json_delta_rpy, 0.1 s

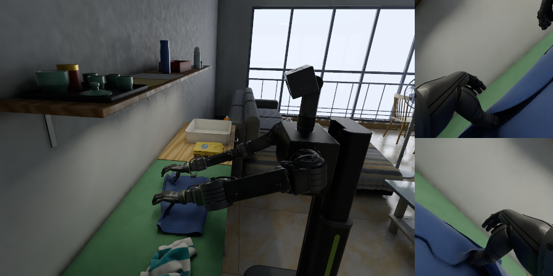R 687 -190 824, 57 8 -82, 81 11 57, 57, tips 13 5 105, 17 74 105, 3 74 106, -11 75 102, -23 74 92. L 644 44 822, 57 0 -82, -82 0 -57, 57, tips 12 -5 105, 18 -74 106, 3 -74 105, -11 -74 102, -23 -75 92. Base. Camera 306 910 1500, 14 -93 -35, -99 -15 2

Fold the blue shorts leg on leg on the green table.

{"right": {"grip": 0.63, "thumb": {"thumb_x": -0.1, "thumb_y": 5.1, "thumb_z": 0.0}, "index": {"index_x": 0.0, "index_y": -5.1, "index_z": 0.0}, "middle": {"middle_x": 0.0, "middle_y": -5.1, "middle_z": 0.0}, "ring": {"ring_x": 0.0, "ring_y": -6.1, "ring_z": 0.0}, "little": {"little_x": 0.3, "little_y": -5.8, "little_z": 0.1}}, "left": {"position": {"x": -1.2, "y": -0.4, "z": 0.2}, "grip": 0.64, "thumb": {"thumb_x": -0.1, "thumb_y": -4.4, "thumb_z": 0.0}, "index": {"index_x": 0.0, "index_y": 4.1, "index_z": 0.0}, "middle": {"middle_x": 0.0, "middle_y": 4.9, "middle_z": 0.0}, "ring": {"ring_x": 0.0, "ring_y": 5.1, "ring_z": 0.0}, "little": {"little_x": 0.3, "little_y": 6.0, "little_z": 0.1}}}
